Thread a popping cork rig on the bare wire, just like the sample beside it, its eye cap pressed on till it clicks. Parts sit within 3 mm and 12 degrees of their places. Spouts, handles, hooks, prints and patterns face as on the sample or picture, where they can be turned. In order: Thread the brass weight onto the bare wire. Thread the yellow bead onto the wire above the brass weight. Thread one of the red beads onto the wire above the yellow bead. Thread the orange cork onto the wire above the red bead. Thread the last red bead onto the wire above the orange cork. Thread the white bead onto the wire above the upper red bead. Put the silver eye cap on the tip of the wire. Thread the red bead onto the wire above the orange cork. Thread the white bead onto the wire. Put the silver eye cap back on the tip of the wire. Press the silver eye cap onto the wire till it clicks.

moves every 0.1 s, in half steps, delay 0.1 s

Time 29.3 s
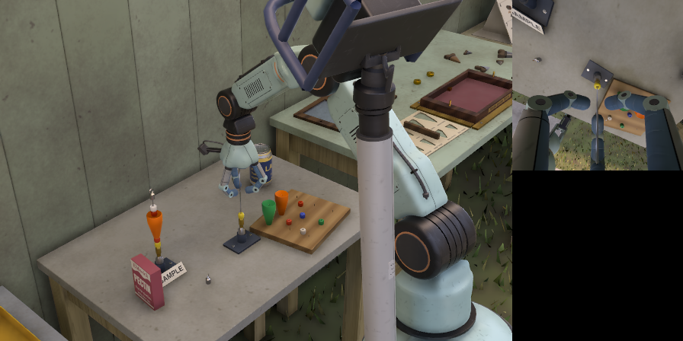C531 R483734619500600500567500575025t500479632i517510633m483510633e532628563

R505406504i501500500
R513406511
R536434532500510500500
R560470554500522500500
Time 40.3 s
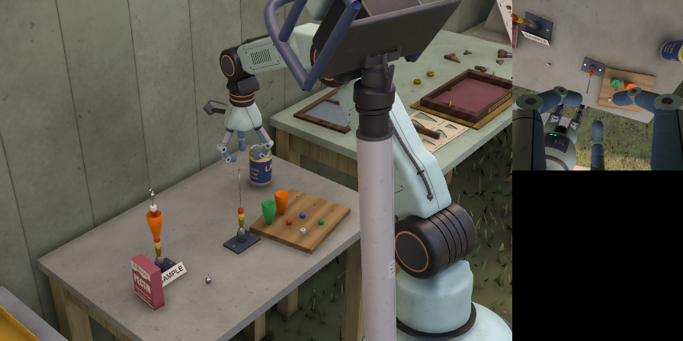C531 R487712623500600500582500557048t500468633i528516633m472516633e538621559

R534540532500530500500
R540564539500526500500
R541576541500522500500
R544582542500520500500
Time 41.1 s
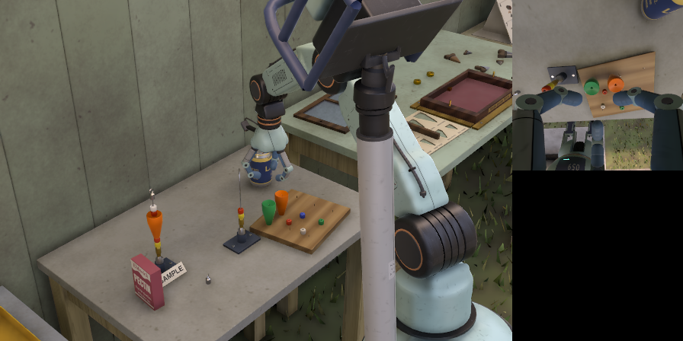C531 R503738639500600499598500521048t500468633i528516633m472516633e539633573

R529554527500512500500
R516534516500508500500
R507516508
R504504503
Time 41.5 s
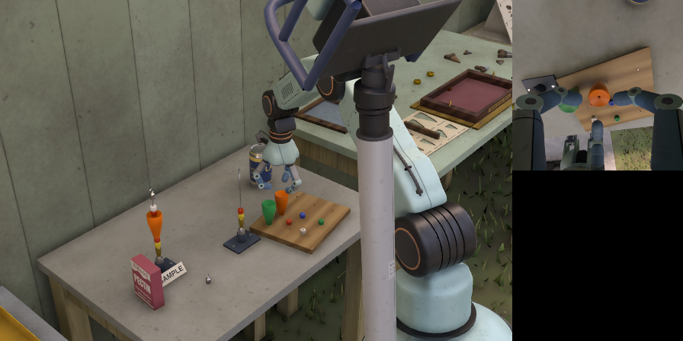C531 R509750646500600499599500512048t500468633i528516633m472516633e540640580

hold
hold
hold
R501514497
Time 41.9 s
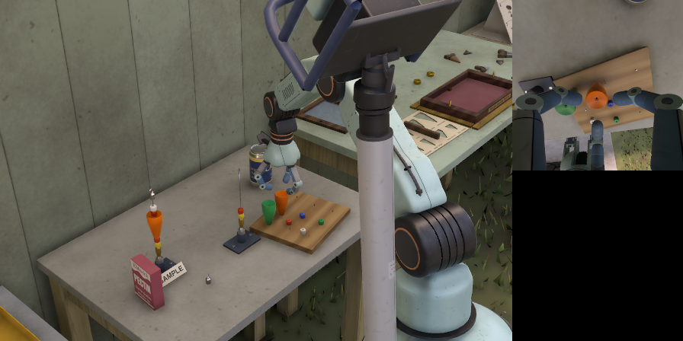C531 R510751646500600500599500512048t500468633i528516633m472516633e541640580

R502526495
R501532497
R499532498
R500530500
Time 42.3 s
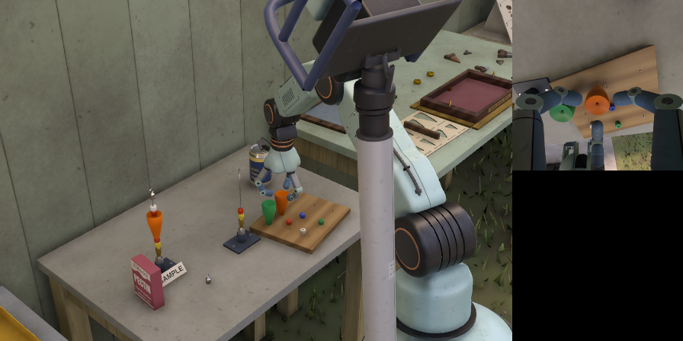C531 R510756645500600500599500512048t500468633i528516633m472516633e540642581

R500524500
R502514499
hold
R500500500
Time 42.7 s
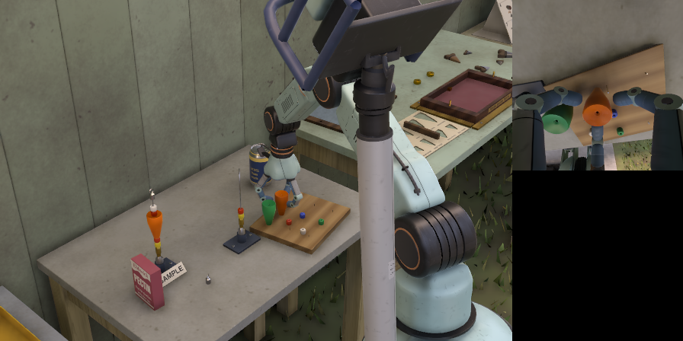C531 R510760645500600500599500512048t500468633i528516633m472516633e539645583

hold
Rt500505500i496498500m504498500
hold
Ri495498500m505498500
Rt500506500i495497500m504498500
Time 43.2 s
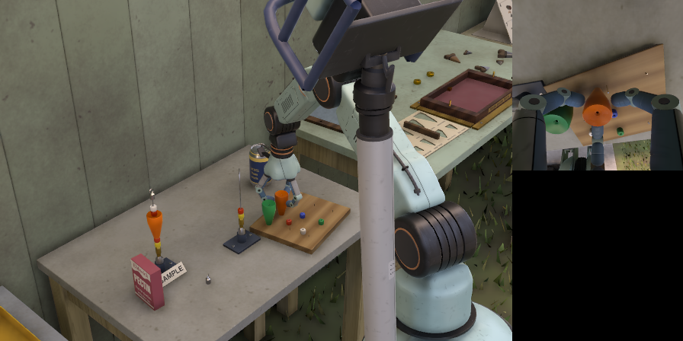C531 R510760645500600500599500512041t500472633i525514633m475514633e539645583

Rt500506500i495497500m504497500
Ri495497500m504497500
Rt500499499i499499499m501499500
Rt500501498i496497497m503498498
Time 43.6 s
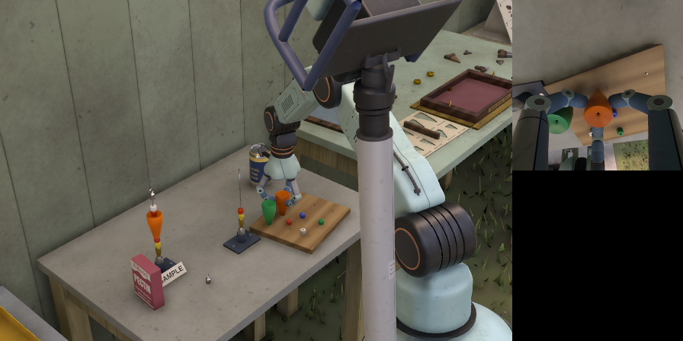C531 R510760645500600500599500512033t500476634i521513634m479512633e539645583

Rt500502497i495497496m504498497
Rt500503498
hold
Ri496498498
hold
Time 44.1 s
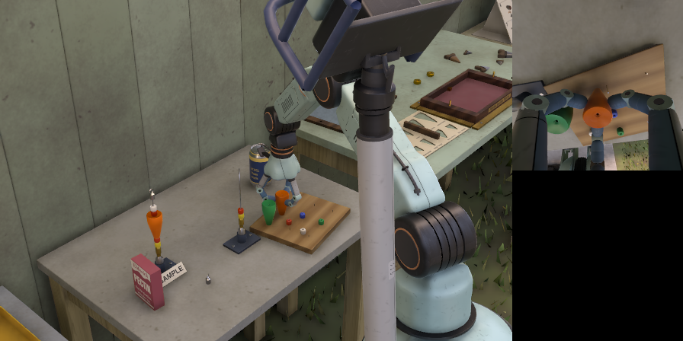C531 R510760645500600500599500512033t500476632i521512632m479512632e539645583

R500498500
R500486500
R500470500
R499446498
R495428496
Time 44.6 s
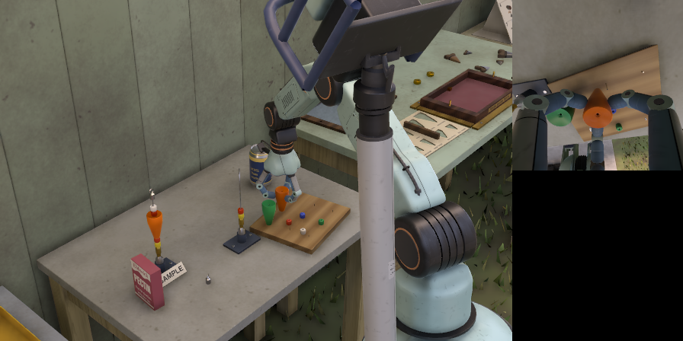C531 R510756645500600500599500512033t500476632i521512632m479512632e540643582

R486420487500490500500
R477424479500478500500i497497498
R470422471499472498500
R464420468499468498500
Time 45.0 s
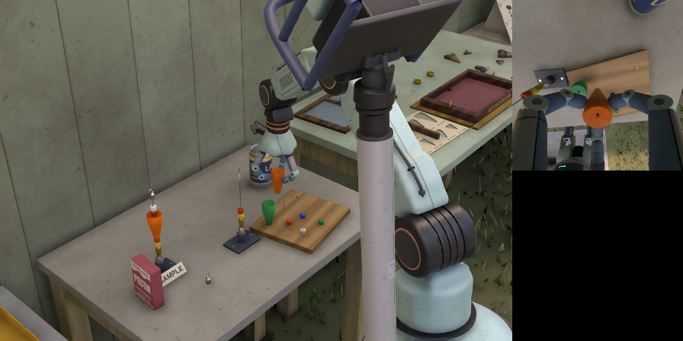C531 R506739642500600500598500522033t500476632i521512632m479512632e541634575

R461416467500466500500
R462416464498466501500
R463416463498468501500
R462416464500466500500
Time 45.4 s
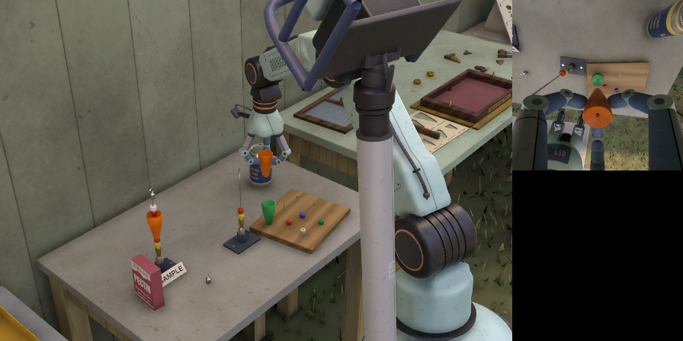C531 R498720634500600500589500546033t500476632i521512632m479512632e541626566

R464428468499466498500
R466438471499468498500
R460454465498472501500
R456464458498478501500
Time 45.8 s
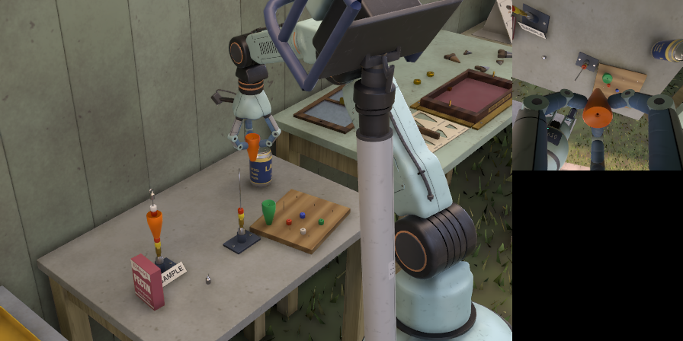C531 R490705627500600501575500567033t500476632i521512632m479512632e540621559

R462480464500484500500
R472492474500488500500
R486500487
R495500496498498501500
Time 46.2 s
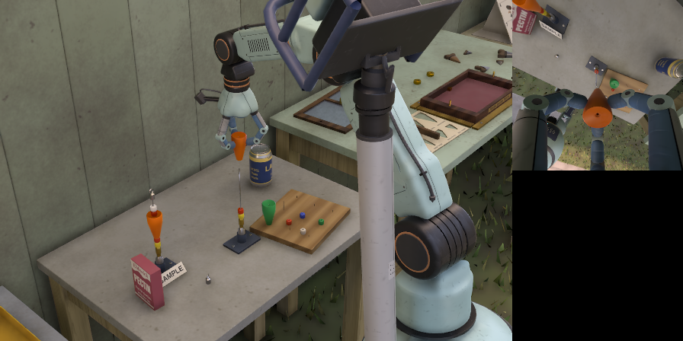C531 R483701619500600500566500575033t500476632i521512632m479512632e538619555

R500500500
hold
hold
hold
R502514499
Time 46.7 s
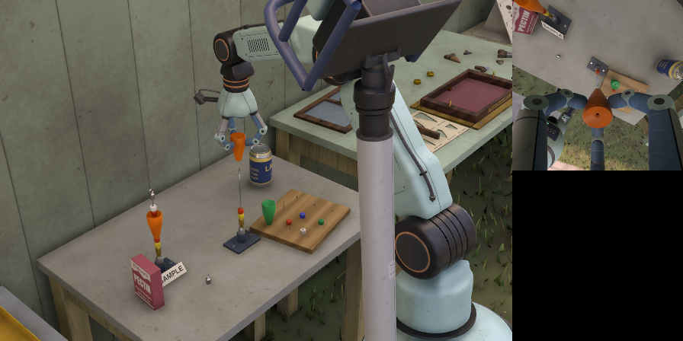C531 R483701619500600500566501575033t500476632i521512632m479512632e538619555

R502528499
R500530500
R500524500
R502522499
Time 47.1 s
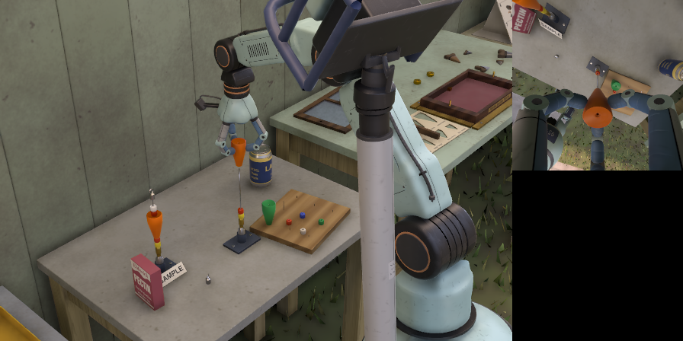C531 R483706619500600500566501575033t500476632i521512632m479512632e538620556

R500522500
R500534500
R500550500
R500568500
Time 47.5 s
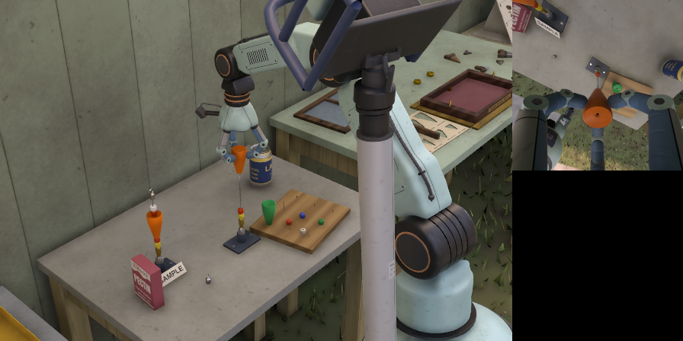C531 R483712619500600500566501575033t500476632i521512632m479512632e537621557

R500576500
R500580500
R500578500
R500562500
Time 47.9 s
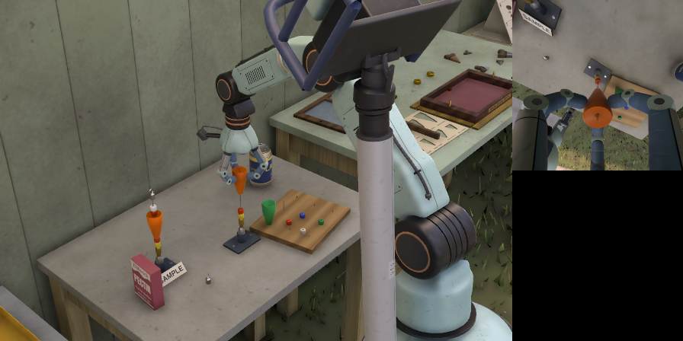C531 R483728619500600499566501575033t500476632i521512632m479512632e534625561

R500540500
R502520499
hold
R500500500
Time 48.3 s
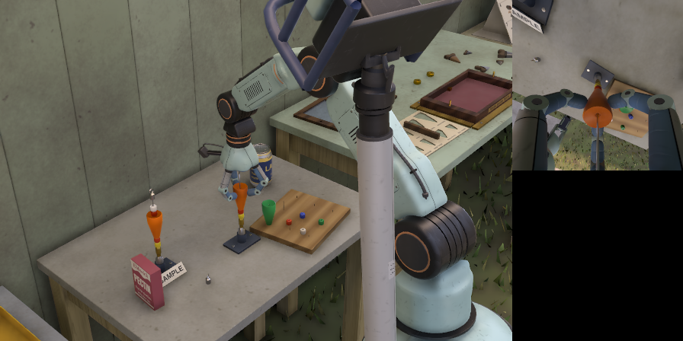C531 R483738619500600500566501575033t500476632i521512632m479512632e531629563

hold
Rt500502500i497498499m502498499
Rt500501500i499499500m501499500
Rt500499500i501501500m499501500
Rt500497500i503502500m497502500
Rt500495500i504503500m496503500
Rt500490504i508505504m492505504
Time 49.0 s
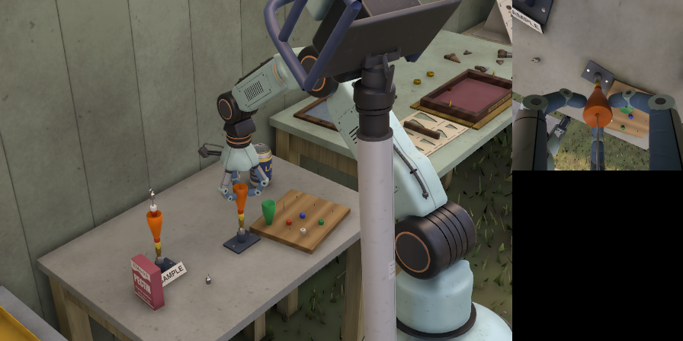C531 R483738619500600500566500575036t500474633i523513633m478513632e531629563

Rt500493504
hold
Ri501501500m498501501
hold
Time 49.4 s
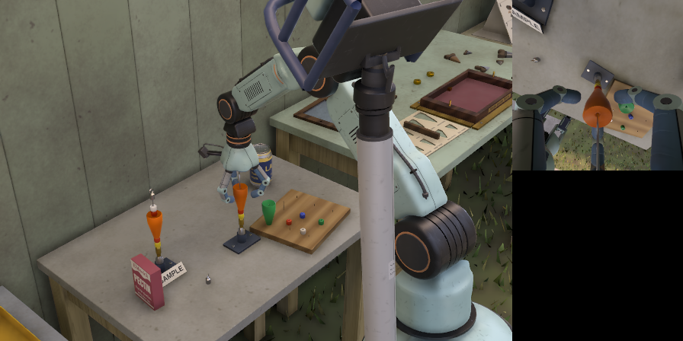C531 R483738619500600500566500575054t500465637i530517636m470517636e531629563

hold
R500484500t500513496i490494497m510494497
R500466500
R500442500t500509497i491495497m508495497
R502424499t500495500i498499498m502499498
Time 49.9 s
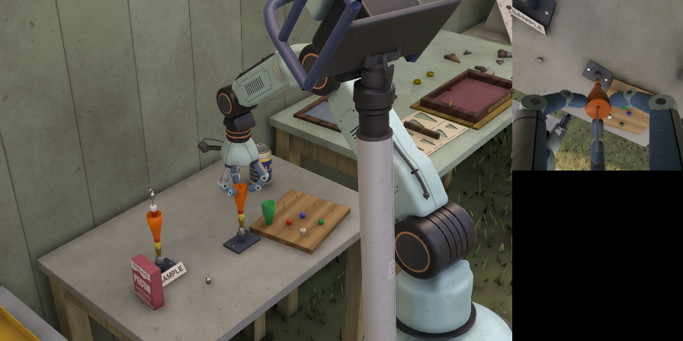C531 R483733619499600500566500575035t500476634i523513634m478513634e532627562

R506410503t500499498i488493492m511494492
R517412509t500509494i480489486m519489486
R546438520
R576476533499498498500t500514492i482490487m514492490
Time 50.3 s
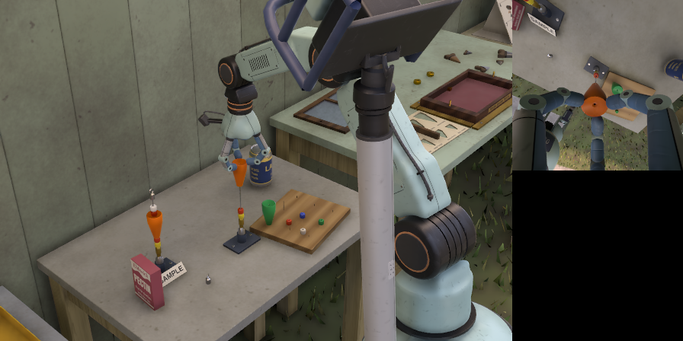C531 R485714620499600500566501575031t500469635i519510631m485508629e537621558

R594516541t500523487i480489483m511494492
R581550551503500501500t500526485i488493493m510496495
R554580532t500497505i511508510m488509511
R526572510
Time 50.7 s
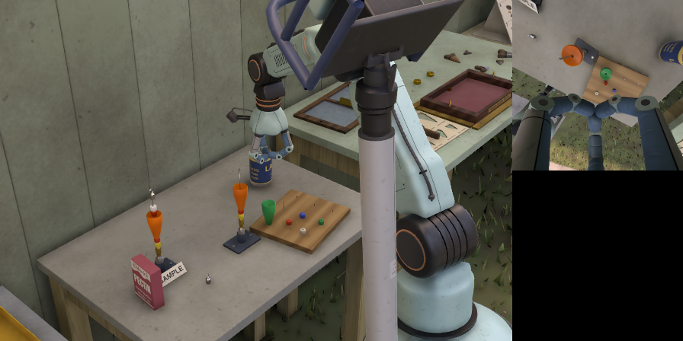C531 R502720629499600500565501576002t500487624i507502624m493500623e543620560

R512538500m489509508
hold
hold
hold
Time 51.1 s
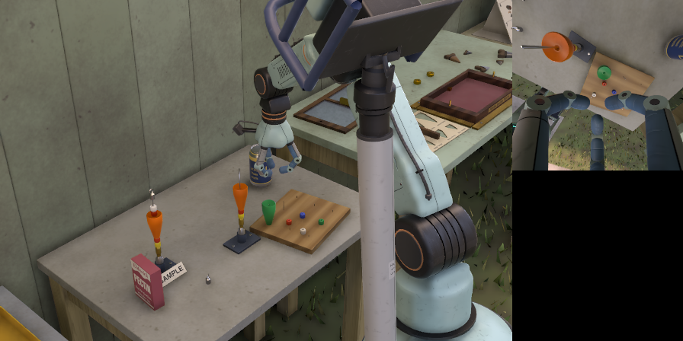C531 R505727629500600500565500576025t500479633i518510633m482510632e543622563

R504514503
R509532504
R516556507
R521576509500498500500
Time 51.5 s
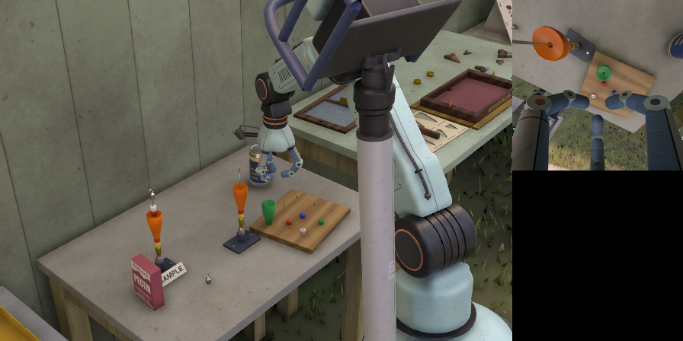C531 R506732630500600500565500576026t500479633i518510633m482510633e543623565

R525590511
R526594510
R526592510500498500500
R524582510
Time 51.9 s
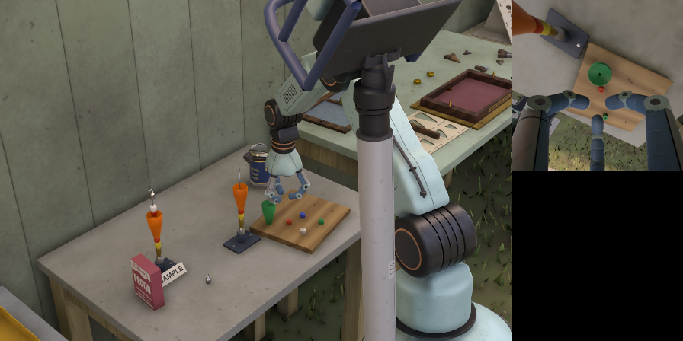C531 R511752632500600500564500577026t500479633i518510633m482510633e541631572

R516562507
R510540506
R506518503
R503506501
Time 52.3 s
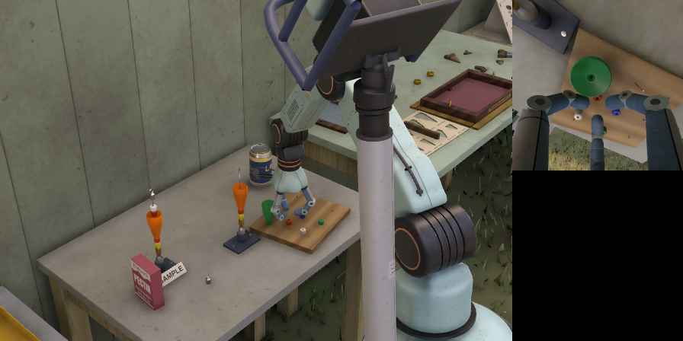C531 R514764634500600500564500577026t500479633i518510633m482510633e540639579

hold
hold
hold
R499510498
R499520498
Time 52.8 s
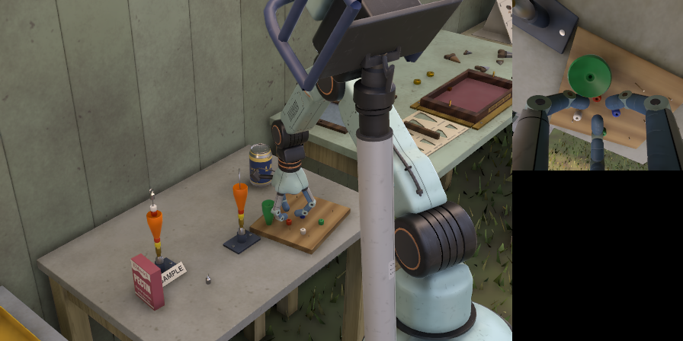C531 R514764634500600500564500577026t500479633i518510633m482510633e540639579

R499524498
R499524498
R500524500
R500520500
